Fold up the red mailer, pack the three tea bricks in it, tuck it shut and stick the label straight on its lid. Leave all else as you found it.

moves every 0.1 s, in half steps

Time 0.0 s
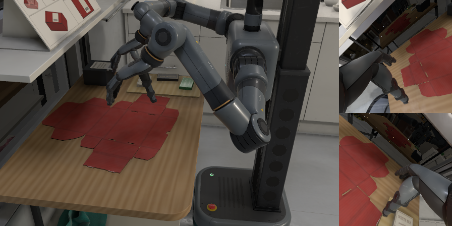C532 R459651578500600500401500511096t517487622i529606624m506607625r482607621e510610661 L474626473500600500599500490096t517513622i529394623m506393625r482393621e557644452

hold
B499500498
B497500491
B493500481
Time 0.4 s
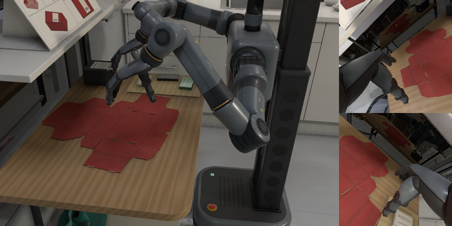C532 R460651579500600500401500511096t517487622i529606624m506607625r482607621e511610662 L473627474500600500599500489096t517513622i529394623m506393625r482393621e556644452

B489500471
R503498503 L501498504 B485500462
R503498503 B483501455
B480501448
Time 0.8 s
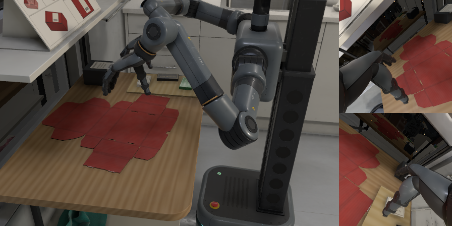C532 R468651595500600500403500524096t517487622i529606624m506607625r482607621e527610669 L468626489500600500597500477096t517513622i529394623m506393625r482393621e549644456

B477501441
R501500502 L501498502 B475502436
B473502430
B471502425
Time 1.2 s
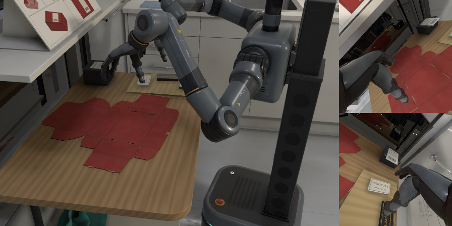C532 R483651614500600500408500540096t517487622i529606624m506607625r482607621e557610678 L465626510500600500592500460096t517513622i529394623m506393625r482393621e537644464

L500500500 B469502423
B468503420
R503498500 B469503419
B468503418
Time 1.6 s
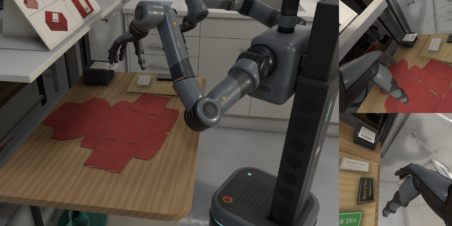C532 R513651639500600500423500564096t517487622i529606623m506607625r482607621e596610680 L466626543500600500577500437096t517513622i529394623m506393625r482393621e525644478

B468503420
B469503423
B470502426
L500500500 B472502429
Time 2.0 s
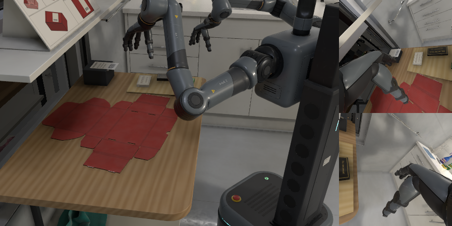C532 R543651652500600500440500580096t517487622i529606624m506607625r482607621e634610673 L476626570500600500561500420096t517513622i529394623m506393625r482393621e517644493

B473502432
B475502436
R500500500 B478502445
L499500498 B481502452
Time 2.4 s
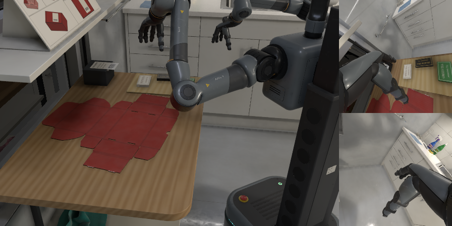C532 R566651658500600500454500589096t517487622i529606623m506607625r482607621e663610661 L486626588500600500546500411096t517513622i529394623m506393625r482393621e513644507

R496500498 B484501459
B487501468
L499500498 B490501475
B494501482
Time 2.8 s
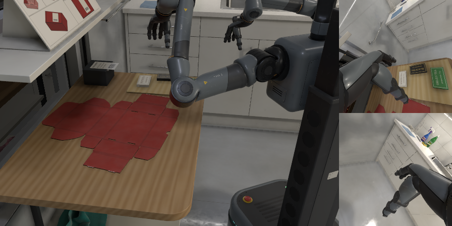C532 R580651659500600500464500593096t517487622i529606624m506607625r482607621e677610652 L493626598500600500537500407096t517513622i529394623m506393625r482393621e513644514

R497502500 L499500498 B497501491
L497502500 B494501497
B485501499
B472501501
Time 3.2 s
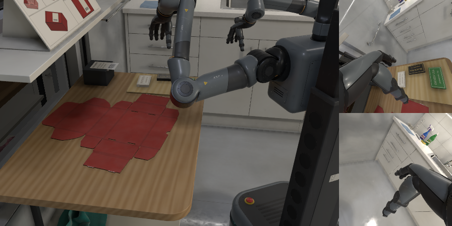C532 R584652656500600499466501594096t517487622i529606623m506607625r482607621e680610648 L496627597500600500535500406096t517513622i529394623m506393625r482393621e513644514

R505494493 B460501504
B450500507
B442500507
B437500506
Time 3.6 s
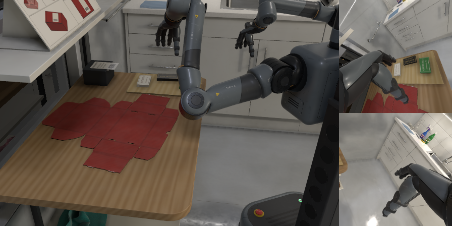C532 R590651637500600499466501594096t517487622i529606623m506607625r482607621e688610628 L502627578500600500535500406096t517513622i529394623m506393625r482393621e520644494

B437499505
B439499506
B443499505
B450499503
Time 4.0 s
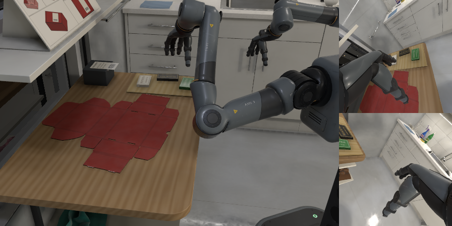C532 R600651608500600500465500594096t517487622i529606623m506607625r482607621e696610603 L512626549500600501535500406096t517513622i529394623m506393625r482393621e530644468

B458499502
B470499502
B482499501
B494499501
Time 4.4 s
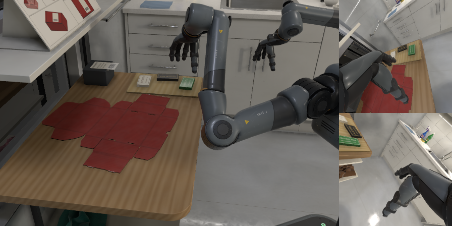C532 R603650597500600500464500593096t517487622i529606623m506607625r482607621e700610590 L516626537500600501536501407096t517513622i529394623m506393625r482393621e535644454

B500499505
B502499513
B501499524
L500498494 B500499534
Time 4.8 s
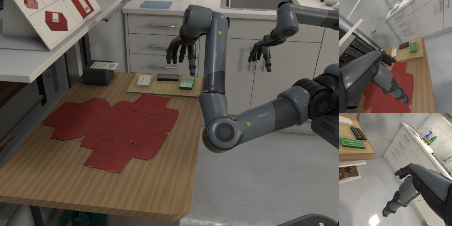C532 R598651596500600499461500592096t517487622i529606623m506607625r482607621e696610592 L514626533500600500540500408096t517513622i529394623m506393625r482393621e536644450

R497498497 B499499543
B499499550
L499500498 B500499557
B500499563
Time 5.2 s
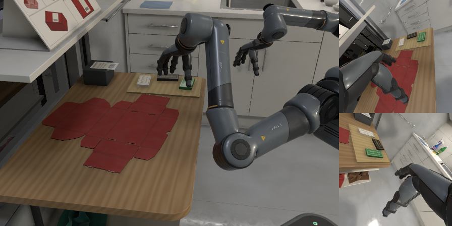C532 R579651583500600500446500584096t517487622i529606623m506607625r482607621e678610596 L507626506500600500555500416096t517513622i529394623m506393625r482393621e542644431

L500500497 B500499568
R500500497 B500499574
B500499578
B500499581
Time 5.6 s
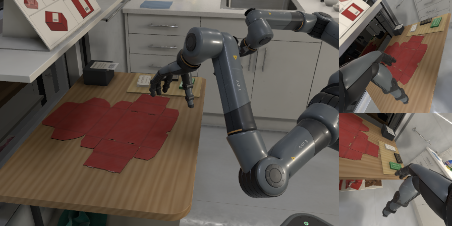C532 R560651565500600500430500572096t517487622i529606623m506607625r482607621e653610597 L504626475500600500570500428096t517513622i529394623m506393625r482393621e555644406

B500499582
R500498500 B501499583
B501499582
B500499580
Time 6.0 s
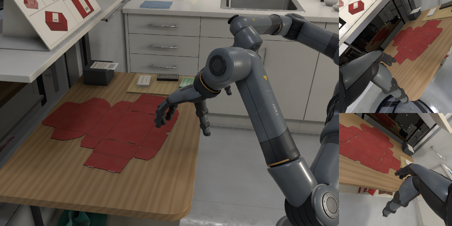C532 R542651538500600500415500553096t517487622i529606623m506607625r482607621e624610591 L510626437500600500585500448096t517513622i529394623m506393625r482393621e576644383

B500499578
B500499573
B501499569
B501499563
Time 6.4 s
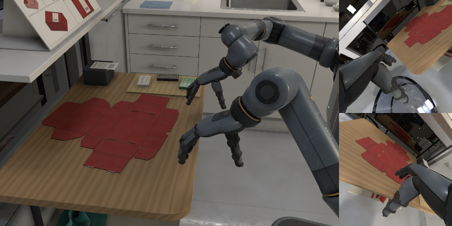C532 R531651506500600500405500530096t517487622i529606623m506607625r482607621e600610580 L525626401500600500596500470096t517513622i529394623m506393625r482393621e599644366

B501499556
R501500502 B500499549
B500499541
L500498503 B501499532
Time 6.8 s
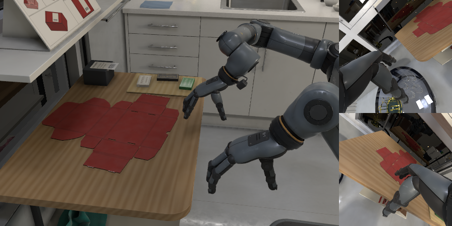C532 R529651489500600500402500517096t517487622i529606623m506607625r482607621e585610569 L537626384500600500599500483096t517513622i529394623m506393625r482393621e618644358

R500500503 B501499523
L497500503 B500499515
R500500503 L498500504
hold
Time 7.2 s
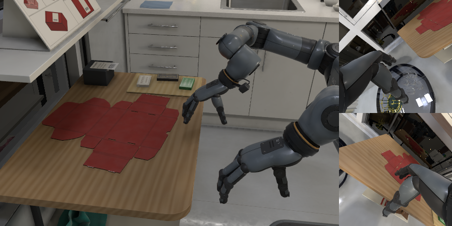C532 R529651483500600500401500512096t517487622i529606623m506607625r482607621e581610565 L541626378500600500599500488096t517513622i529394623m506393625r482393621e624644356

hold
hold
hold
hold
hold
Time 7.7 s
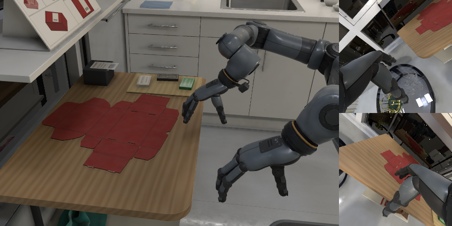C532 R528651483500600500401500513096t517487622i529606623m506607625r482607621e581610566 L541626379500600500599500488096t517513622i529394623m506393625r482393621e623644356

R500496500 L500496500 B500500500
R500486500e500486500 L500486500e500486500
R500472500e500472500 L500472500e500472500
R501458502e500460500 L501458502e500460500
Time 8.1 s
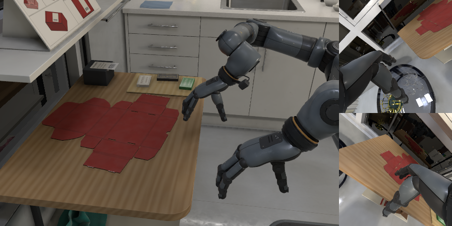C532 R528648483500600500401500513096t517487622i529606623m506607625r482607621e581607566 L541623379500600500599500488096t517513622i529394623m506393625r482393621e623641356

R501450502e500454500 L501450502e497452500
R500448500e500452500 L500448500e497450500
R500452500e500454500 L500452500e499452498
R500458500e500458500 L500458500e500458500
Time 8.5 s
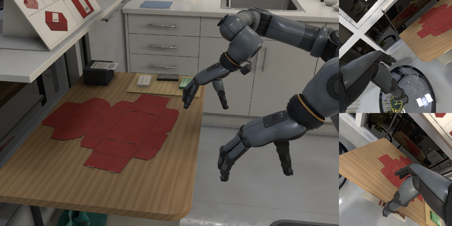C532 R528638483500600500401500513096t517487622i529606623m506607625r482607621e581597566 L541613379500600500599500488096t517513622i529394623m506393625r482393621e623630356

R500458500e500458500 L500458500e500458500
R500458500e500458500 L501458502e500460500
R500462500e500460500 L501460502e500462500
R500462500e500460500 L500462500e500462500
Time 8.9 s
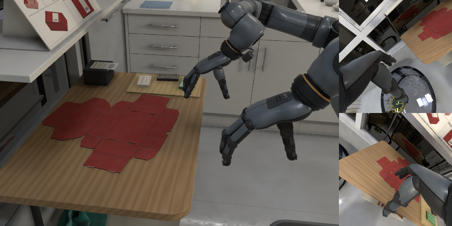C532 R528629483500600500401500513096t517487622i529606623m506607625r482607621e581588566 L541604379500600500599500488096t517513622i529394623m506393625r482393621e622621356

R500462500e500462500 L500464500e500462500
R500464500e500464500 L500466500e500464500
R500472500e498468501 L500472500e503470500
R501484502e498478501 L500484500e504482502
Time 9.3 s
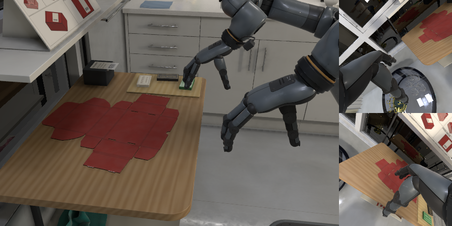C532 R528620483500600500401500513096t517487622i529606623m506607625r482607621e581580566 L541596379500600500599500488096t517513622i529394623m506393625r482393621e623614356

hold
R500502500
hold
R500498500
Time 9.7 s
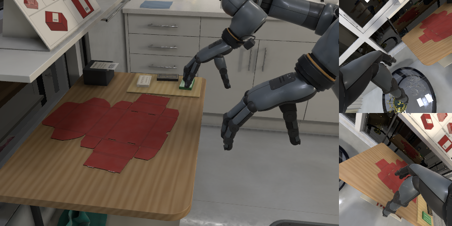C532 R528620483500600500401500513096t517487622i529606623m506607625r482607621e581579566 L541596379500600500599500488096t517513622i529394623m506393625r482393621e623613356

hold
R502498499499500498500
R505502493495502497500
R508508485485504492500
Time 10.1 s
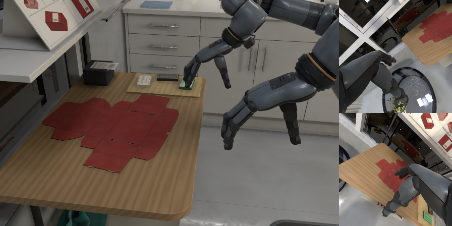C532 R529620483501600498401502513096t517487622i529606623m506607625r482607621e581579566 L541595379500600500599500488096t517513622i529394623m506393625r482393621e623613356

R514512474475506487500e501514507
R521512466466510482500e501516507
R525510456455514476500e503520513
R530504447447518470500e502530511
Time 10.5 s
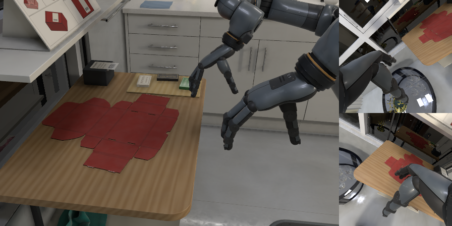C532 R534622474514595473403519518096t517487622i529606623m506607625r482607621e581583567 L541595379500600500599500488096t517513622i529394623m506393625r482393621e623613356

R532496443440524462500e502538511
R529482440432532453500e505540514
R522468440424538444500e506546516
R512450447422546435500e509552516
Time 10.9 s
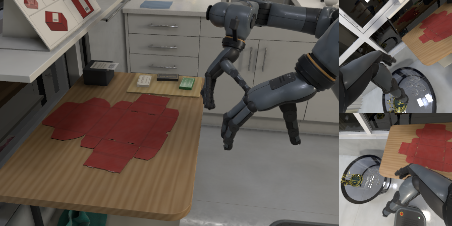C532 R540618459529562427421559519096t517487622i529606623m506607625r482607621e582592570 L541595379500600500599500488096t517513622i529394623m506393625r482393621e623613356

R497434457418552425500e512556516
R478422474415556415500e516558518
R451418498414560405500e519560518
R422418526410562395500e524560521
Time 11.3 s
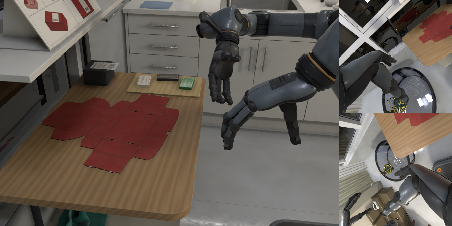C532 R535599453507491401477597490096t517487622i529606623m506607625r482607621e585603573 L541595379500600500599500488096t517513622i529394623m506393625r482393621e623613356

R399432557408562386500e527558522
R377454590407562376500e531562520
R365486619406560372500e536568516
R361522641403558372500e539564517
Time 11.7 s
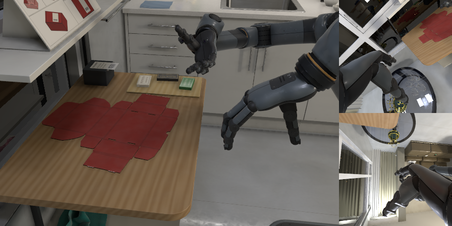C532 R507587472437457435535558427096t517487622i529606623m506607625r482607621e591616578 L541595379500600500599500488096t517513622i529394623m506393625r482393621e623613356

R365552661400560375500
R380572675400562383500
R407576673407562401500
R439572655423560421500
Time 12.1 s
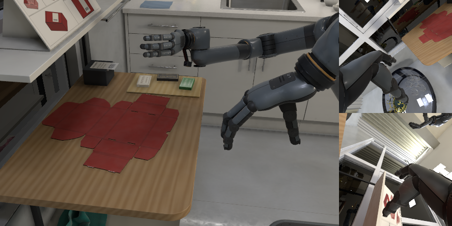C532 R480603510401506490507467406096t517487622i529606623m506607625r482607621e599627581 L541595379500600500599500488096t517513622i529394623m506393625r482393621e623613356

R464572641435558432500e532538503
R487574621446552438500e528536499
R503582604453544440500e526530499
R517584589457540442500e524526500
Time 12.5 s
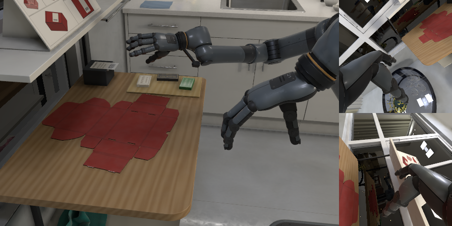C532 R476621538417554513451441435096t517487622i529606623m506607625r482607621e606633582 L541595379500600500599500488096t517513622i529394623m506393625r482393621e623613356

R529582573461536444500e523522501
R540578558465530448500e520518501
R545572545471524451500e520516501
R547564533474520456500e517514501
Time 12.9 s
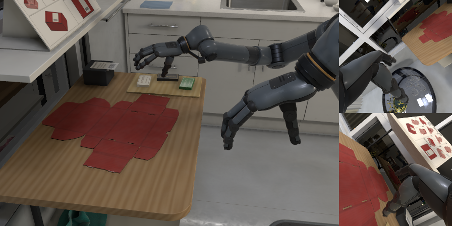C532 R485640551448585509418454465096t517487622i529606623m506607625r482607621e611638582 L541595379500600500599500488096t517513622i529394623m506393625r482393621e623613356

R547556523477516462500e514510501
R541546517481514466500e513508502
R537534512486510472500e508506501
R531526508489508478500e506506500
